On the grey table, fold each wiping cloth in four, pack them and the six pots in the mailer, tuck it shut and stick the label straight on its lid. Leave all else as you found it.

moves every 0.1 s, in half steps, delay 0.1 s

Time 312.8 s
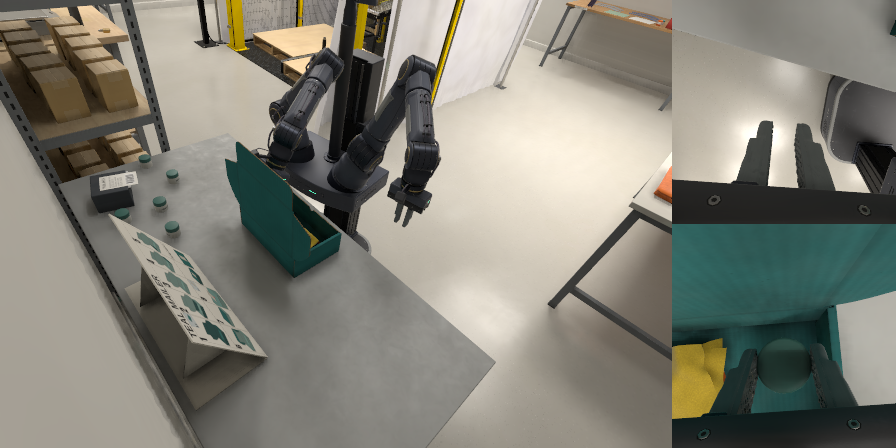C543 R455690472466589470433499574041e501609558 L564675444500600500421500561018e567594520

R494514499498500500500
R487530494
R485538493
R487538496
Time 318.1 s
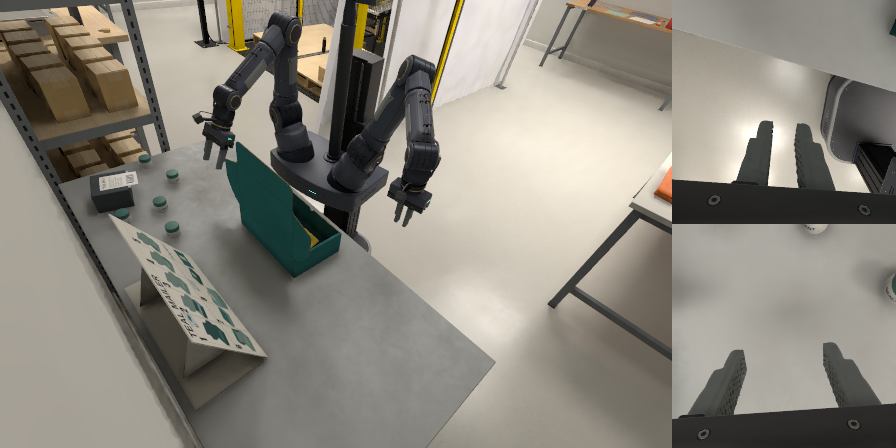C543 R405685510475592470425500566062e463591582 L564675444500600500421500561018e567594520

R398494467500498500500
R405494462500498500500e448524436
R414496459e454530435
R422500454500498500500
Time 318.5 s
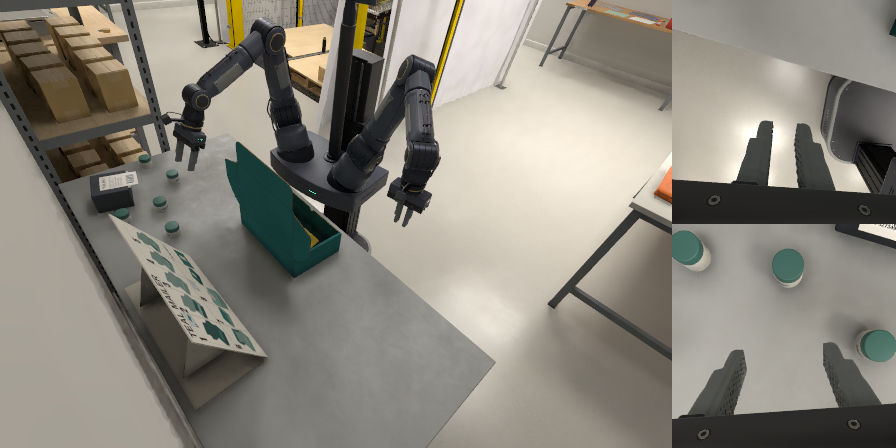C543 R384683502476593471424500565062e451594570 L564675444500600500421500561018e567594520

R425506453
R427510449500500500500
R428514443
R437516443
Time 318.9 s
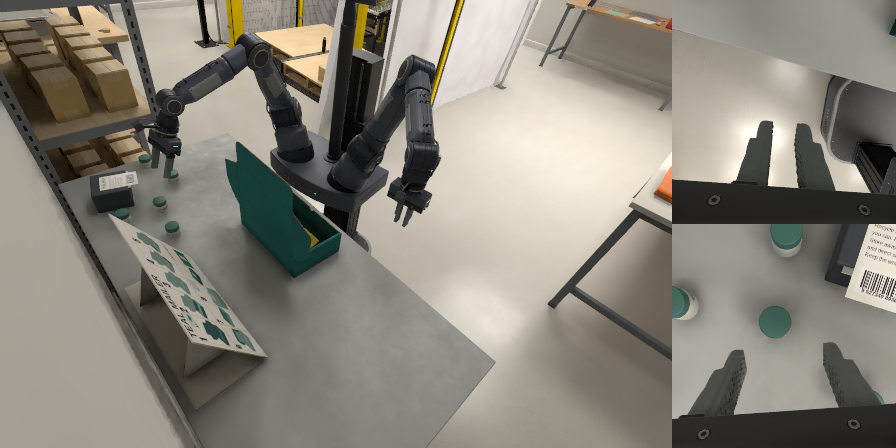C543 R368685491476593472423500564062e440603557 L564675444500600500421500561018e567594520

R460510463
hold
hold
hold
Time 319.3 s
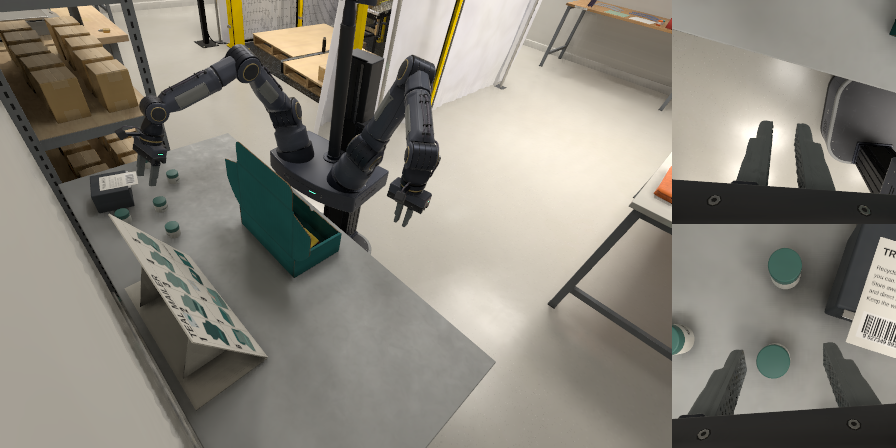C543 R361687485476593472423500564062e433611549 L564675444500600500421500561018e567594520

R500500502
hold
hold
R502498500
hold
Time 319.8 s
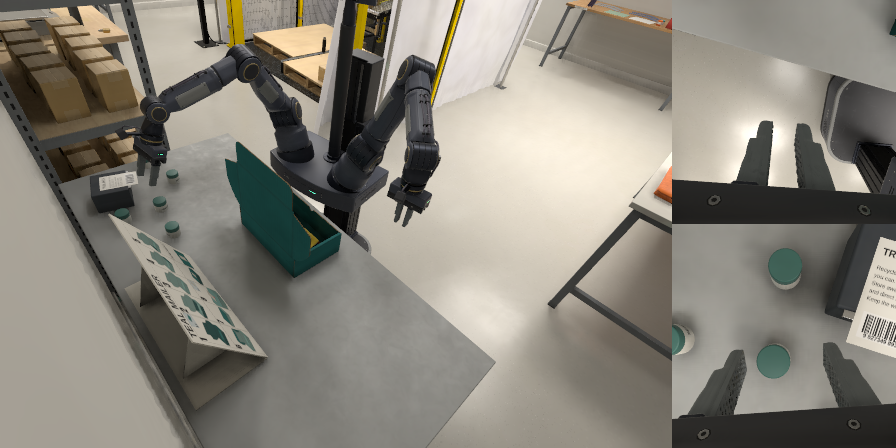C543 R361687485476593471423500564062e433610549 L564675444500600500421500561018e567594520

hold
R500500502
hold
R491506494
R475516478
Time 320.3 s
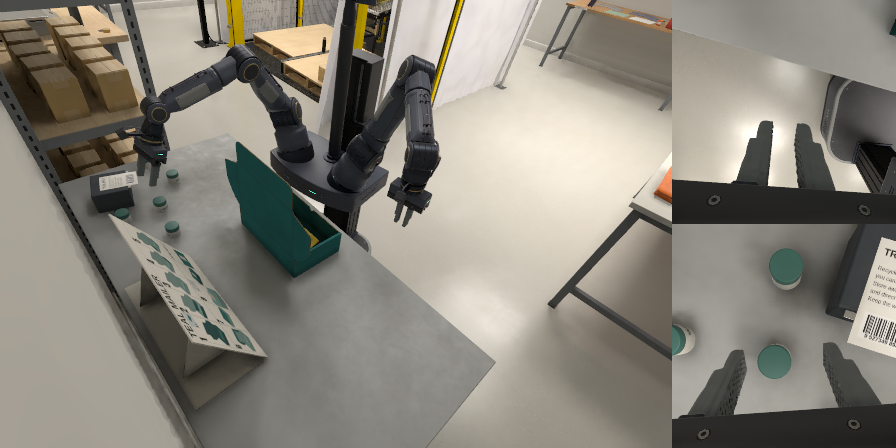C543 R362687484476593471423500564062e433611549 L564675444500600500421500561018e567594520

R461524465
R456526460
R456526460
R458526462
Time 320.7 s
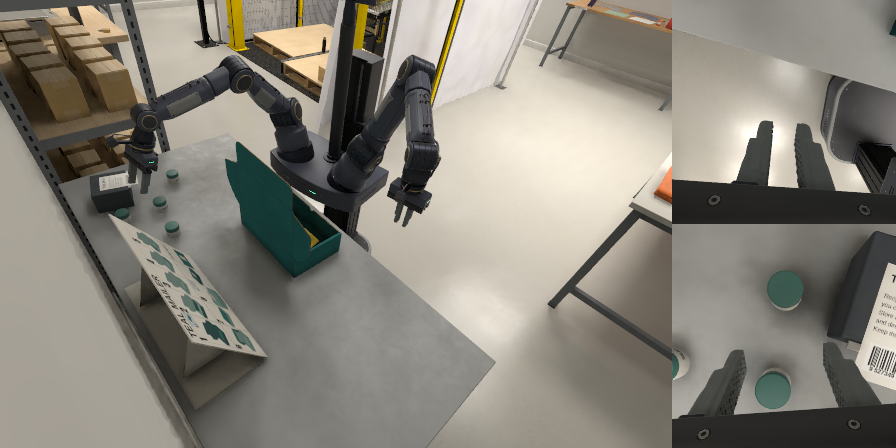C543 R355692478476593472423500564062e427619543 L564675444500600500421500561018e567594520

R468520470
R484510485
hold
hold
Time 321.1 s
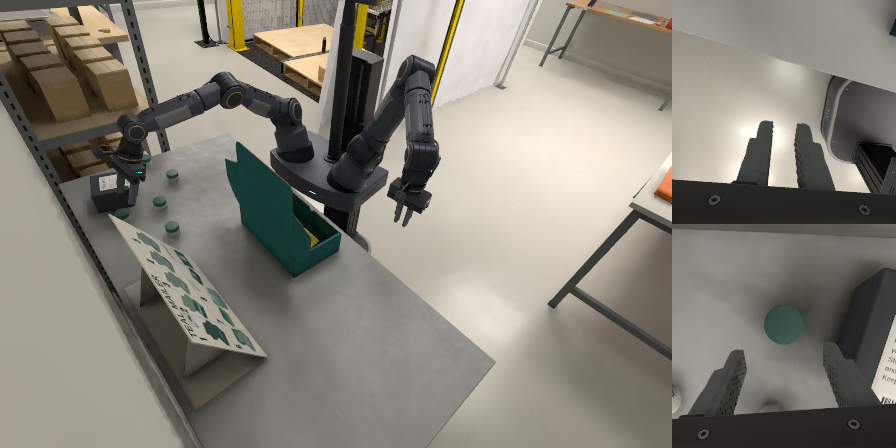C543 R348696471476593472423500564062e421629539 L564675444500600500421500561018e567594520

hold
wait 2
R502496502
hold
hold
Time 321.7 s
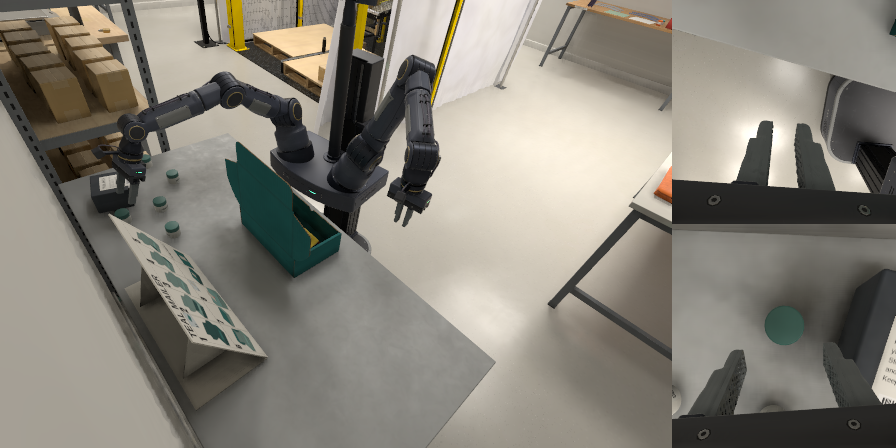C543 R348696471476593471423500564062e421629539 L564675444500600500421500561018e567594520

R499498504
hold
R500500502
R495514495
R489528490
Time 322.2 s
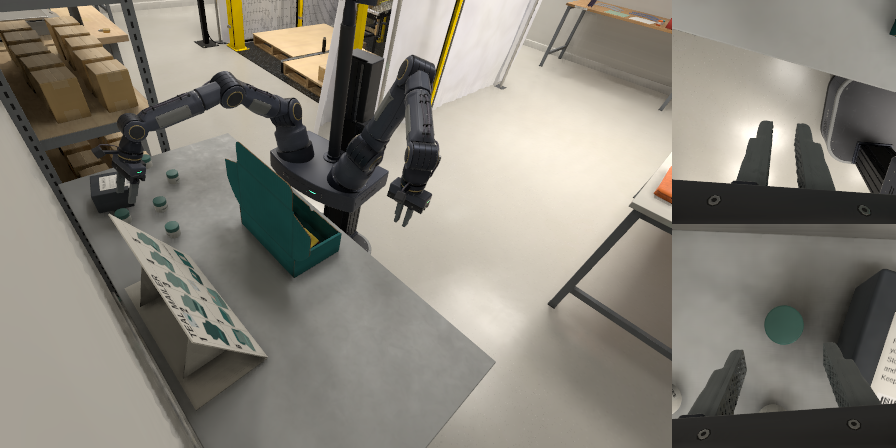C543 R348696471476593471423500564062e421629539 L564675444500600500421500561018e567594520

R488536490
R488534488
R488534488
R488534488
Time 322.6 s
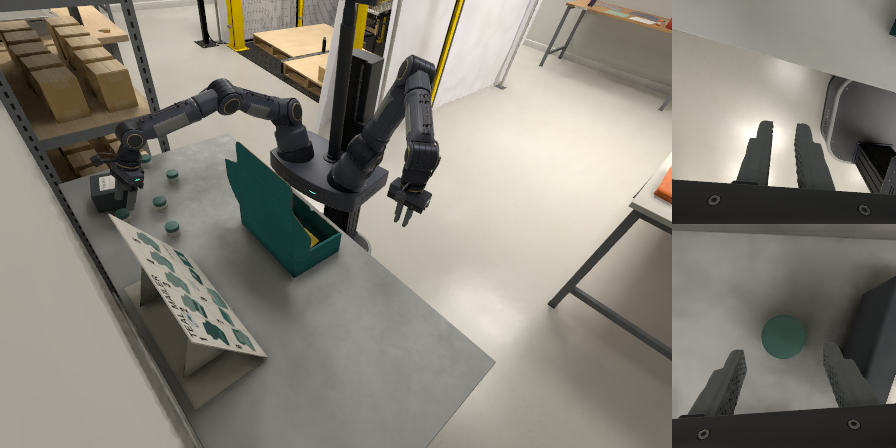C543 R346702469476593472423500564062e418635537 L564675444500600500421500561018e567594520

R488534488
R488532488
R493520495
hold
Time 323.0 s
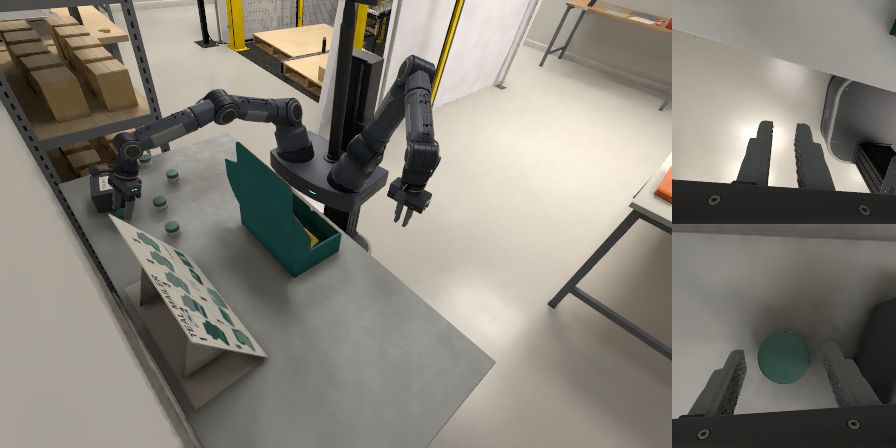C543 R343710466476593472423500564062e415644535 L564675444500600500421500561018e567594520

hold
hold
R500498502500500500497
hold
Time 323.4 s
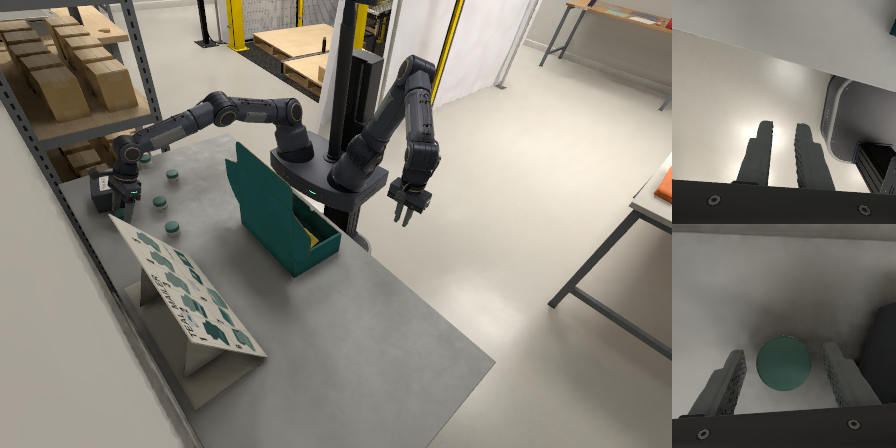C543 R343711465476593471423500564062e414644534 L564675444500600500421500561018e567594520

hold
R500498502500500500497
hold
R502500502500500500497
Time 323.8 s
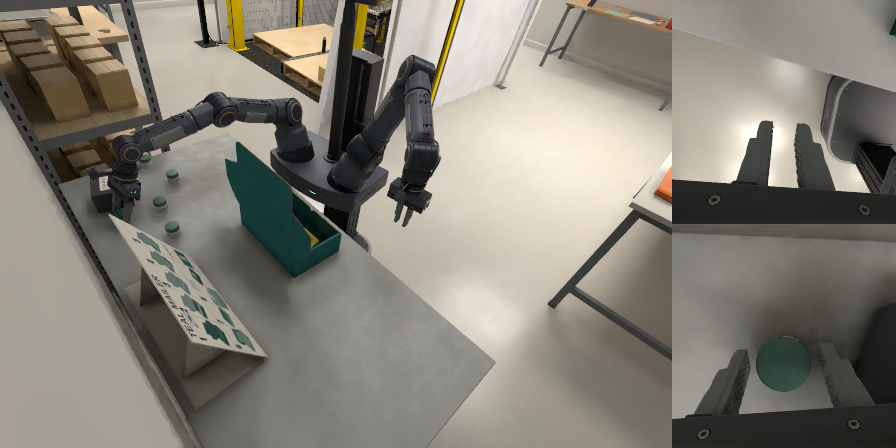C543 R343711465476593472423500564056e414645534 L564675444500600500421500561018e567594520

hold
R502498502498500500497
hold
R500498502500500500497
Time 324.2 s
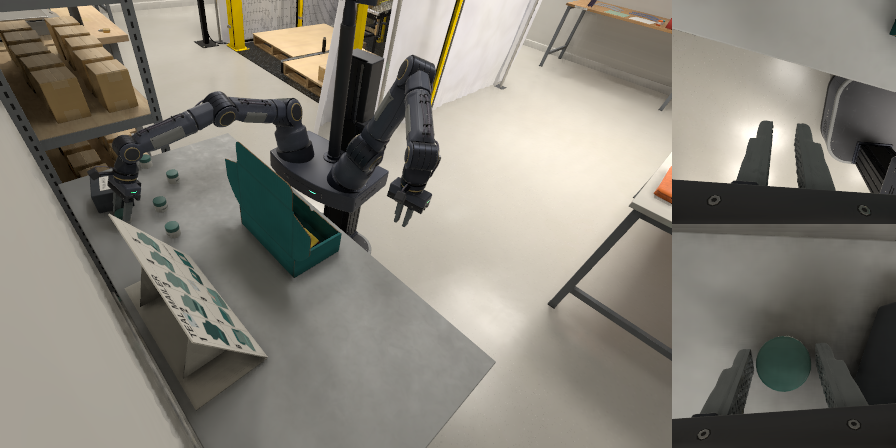C543 R343711465476593471423500564050e414644535 L564675444500600500421500561018e567594520

hold
R500498502500500500497
hold
R502498502500500500497
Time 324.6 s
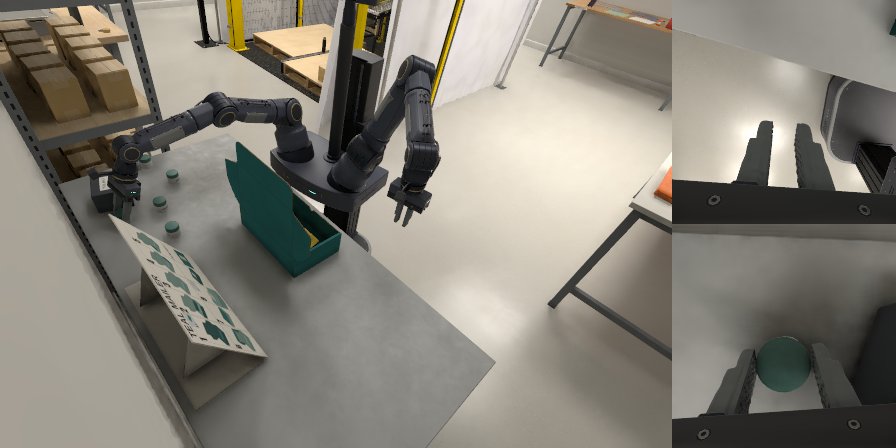C543 R343711465476593471423500564044e414645534 L564675444500600500421500561018e567594520

hold
R502500502500500500497
hold
R500500502500500500497
R500500502500500500497
R500500502500500500497
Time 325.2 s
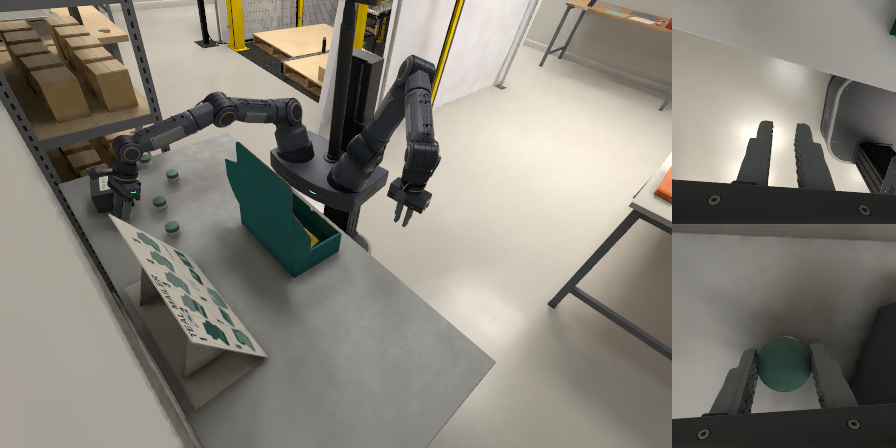C543 R343711465476593472423500564041e414645534 L564675444500600500421500561018e567594520

hold
hold
R505476505
R509452510
R514438514
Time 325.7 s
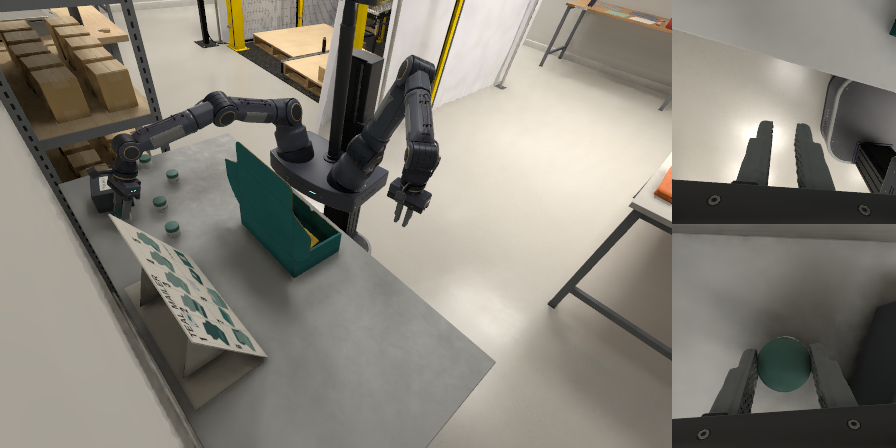C543 R343708465476593472423500564041e414644535 L564675444500600500421500561018e567594520

R517444519e525454508
R530442525e539438511
R545442536
R561444547
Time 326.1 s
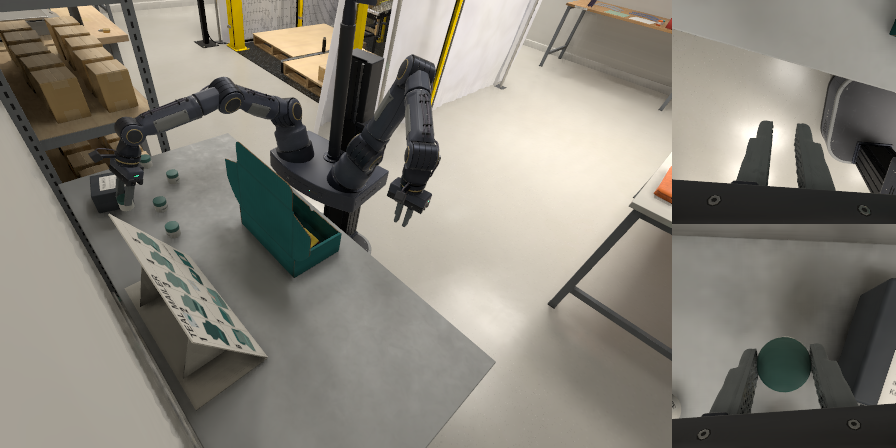C543 R348696470476593471423500564041e420633537 L564675444500600500421500561018e567594520

R572450555
R576462555500500500500
R576474555
R572484555500502500500
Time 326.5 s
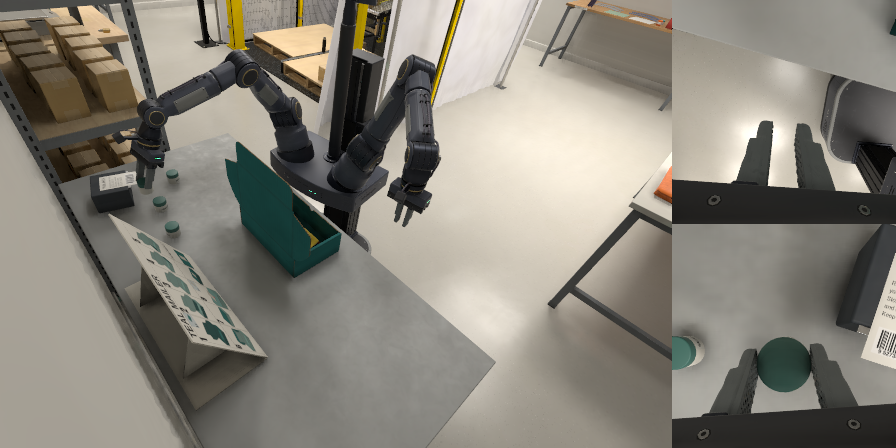C543 R363687480476593471423500564041e433613546 L564675444500600500421500561018e567594520

R572486555
R576488557502502500500e559454548
R579490558e558458550
R580492554500502498500e554462554
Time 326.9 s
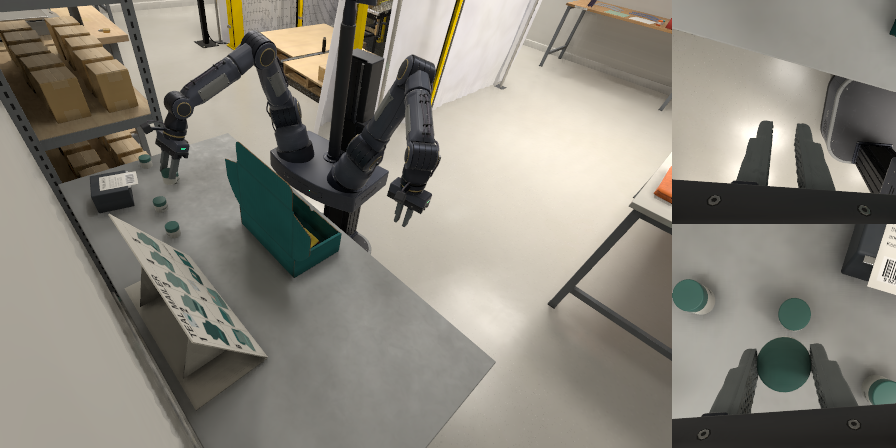C543 R379685492475593471424500565041e445601557 L564675444500600500421500561018e567594520

R578492552500504498500
R579494548
R582496542
R583498536500502500500
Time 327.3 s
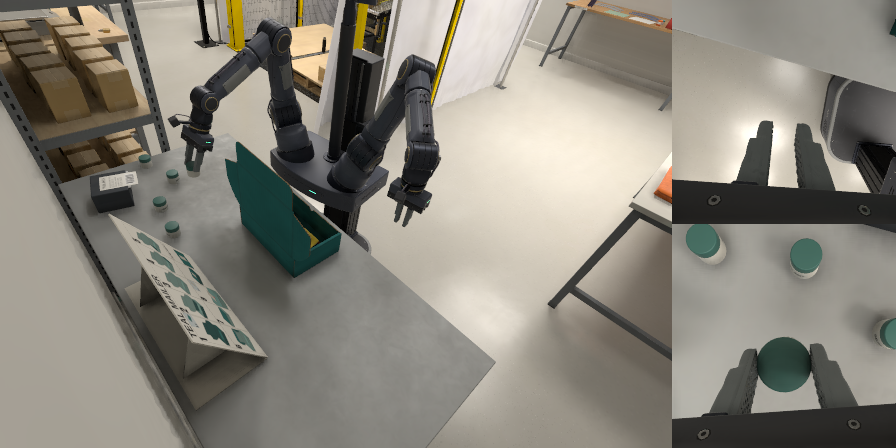C543 R396683502475593472425500566041e456594569 L564675444500600500421500561018e567594520

R586498529500504500500
R594498522
R597498514502504500500
R593498500
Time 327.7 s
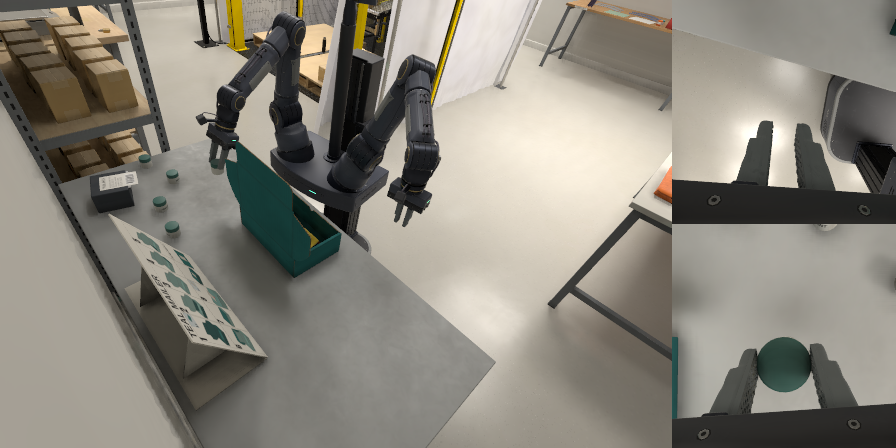C543 R415683508474593472426500568041e467591580 L564675444500600500421500561018e567594520

R584500484500504500500
R575500464500504498500e556514481
R568500449500504498500
R568500436500504500500
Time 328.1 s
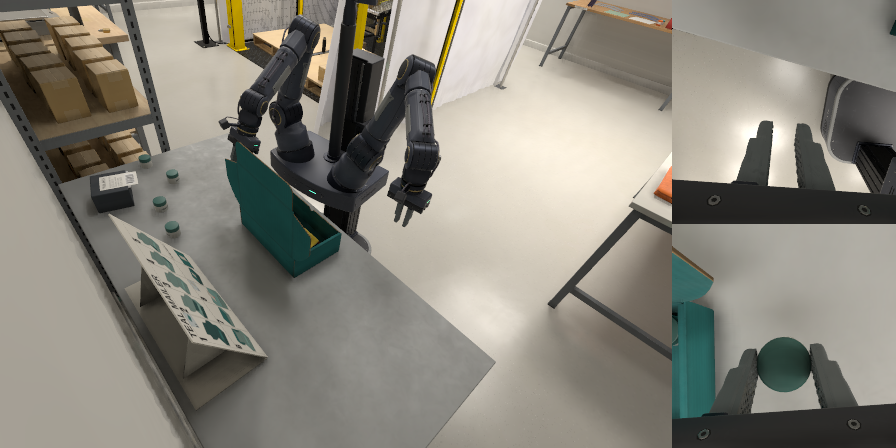C543 R432683502474593474429500570041e479592580 L564675444500600500421500561018e567594520

R564500432500504500500
R565502428498504500500
R561502427498504498500
R558502431498504498500
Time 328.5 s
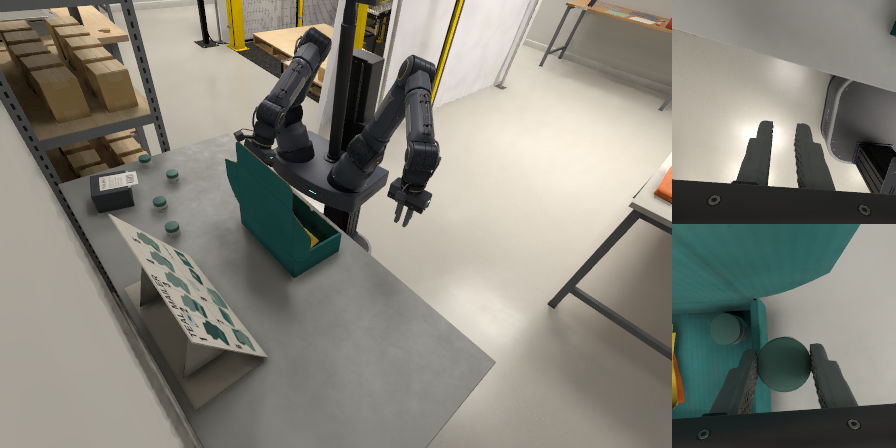C543 R446684487472593474431500573041e489598570 L564675444500600500421500561018e567594520

R551502438500504500500
R546506443e530536456
R539510450e523532461
R534514453498500500500e517530462
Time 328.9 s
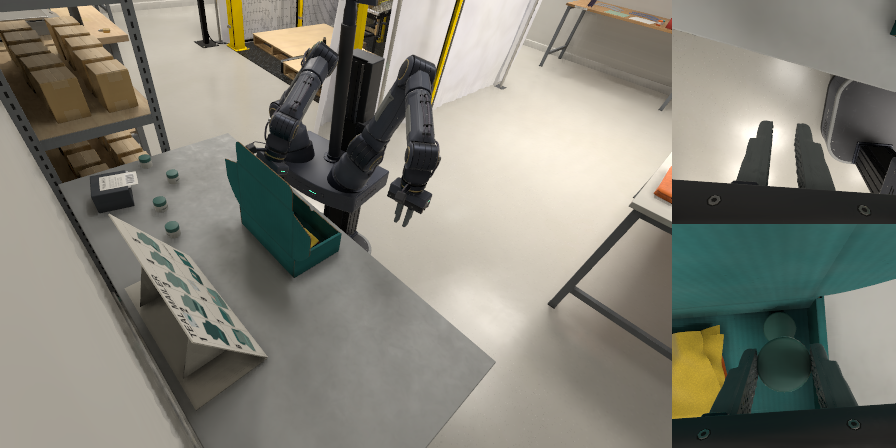C543 R457685474472593476433499574041e496605560 L564676444500600500421500561018e567594520

R530516456e512530464
R525522460
R522522463
R512514480
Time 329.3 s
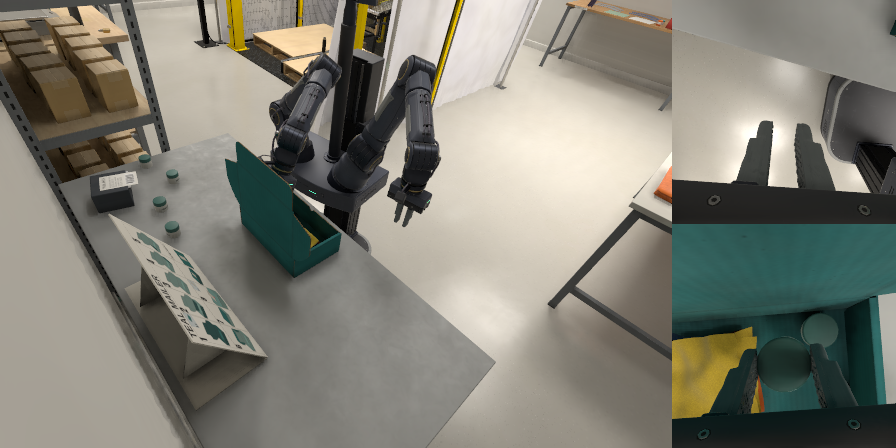C543 R463690464472593475433499574041e499612552 L564676444500600500421500561018e567594520

hold
hold
hold
hold
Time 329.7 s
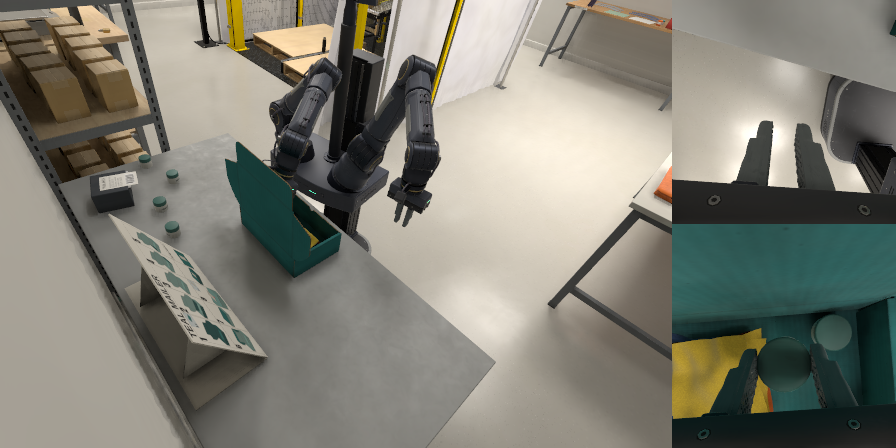C543 R464691462472593475433500574041e499614550 L564675444500600500421500561018e567594520

hold
hold
R499498504
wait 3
R494512497
R489528492
R488538490
R489534492
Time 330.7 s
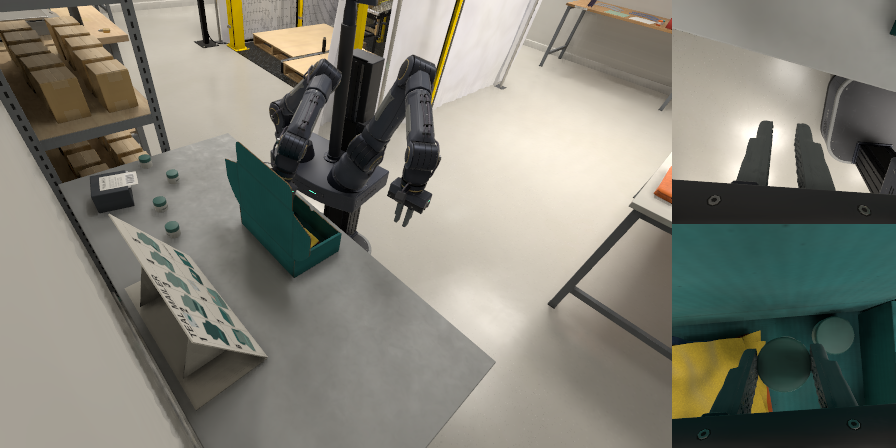C543 R463694461472593475433500574041e499615548 L564675444500600500421500561018e567594520

R491532494
R491532494
R493532495
R494530497
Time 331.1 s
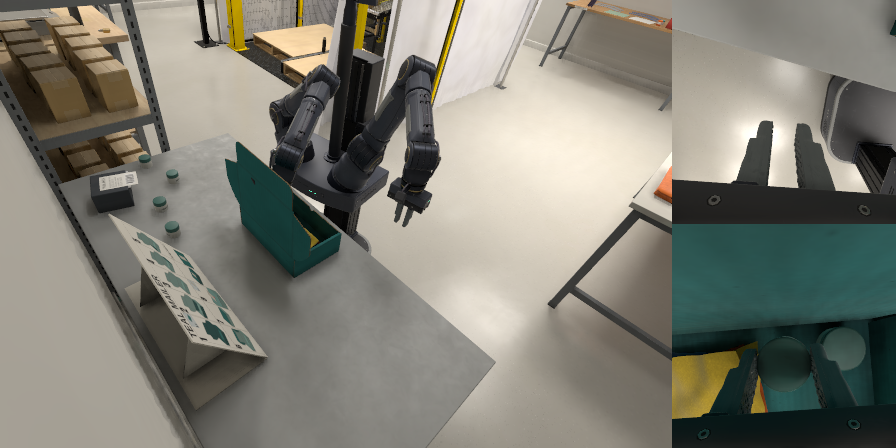C543 R461701459472593475433500574041e498618544 L564675444500600500421500561018e567594520

R496526499
R498522502
R500520502
R500516502
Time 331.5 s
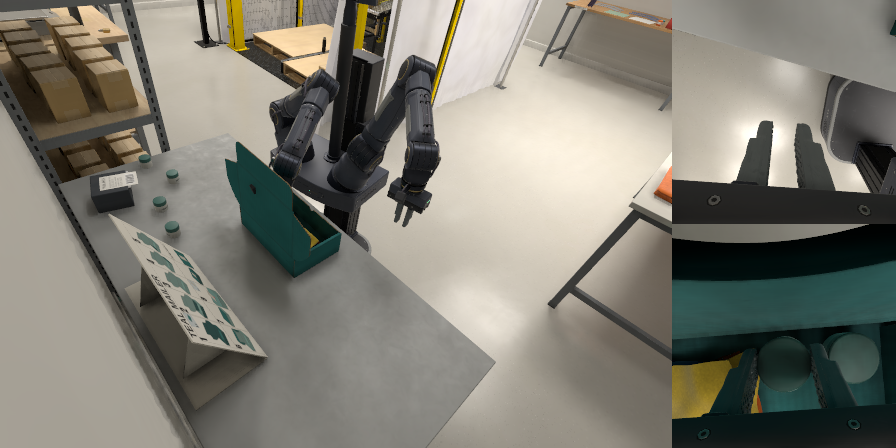C543 R460707459472593475433500574041e498621542 L564675444500600500421500561018e567594520

R500508502
hold
hold
hold
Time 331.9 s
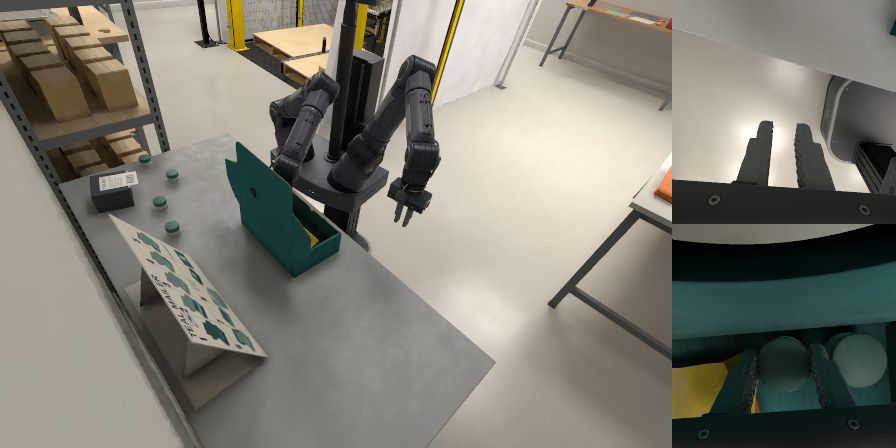C543 R460710459472593475433500574041e498622541 L564675444500600500421500561018e567594520

R502498502500500500506
hold
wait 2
R500498502
hold
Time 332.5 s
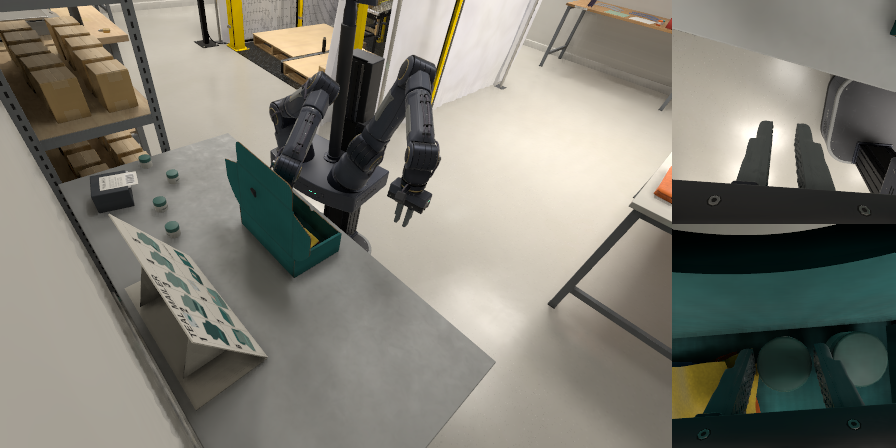C543 R460710458472593475433500574047e498622541 L564675444500600500421500561018e567594520

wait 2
R501488504
R503476505
R507466507
R509462510
R512454514e510484522
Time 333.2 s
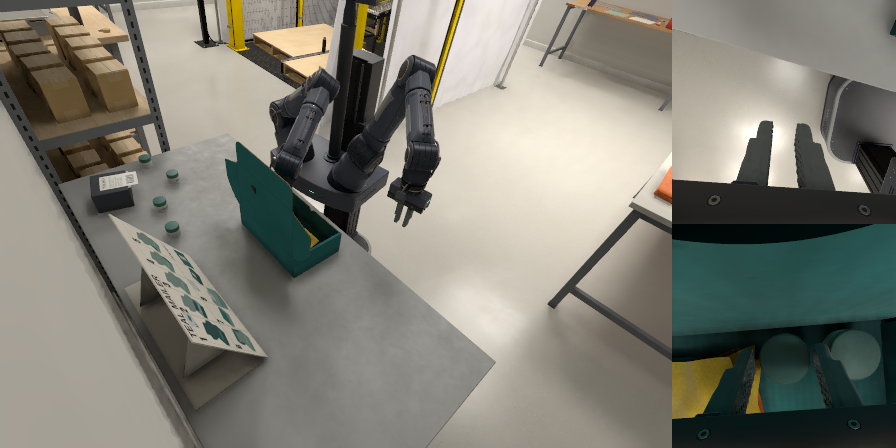C543 R461706459472593475433500574047e498620542 L564675444500600500421500561018e567594520

R515450517e512482526
R523442518e511478532
R523440520e508478534
R516458515e506486523
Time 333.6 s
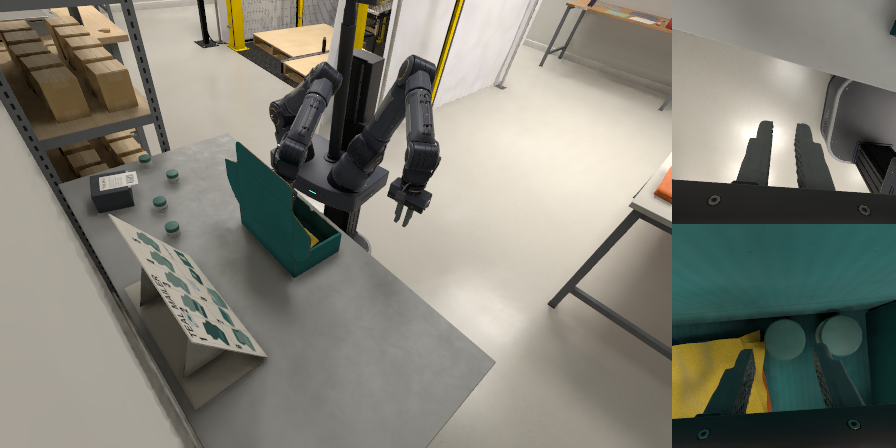C543 R464696462472593475433500574047e500616548 L564675444500600500421500561018e567594520

hold
R500498502
hold
hold
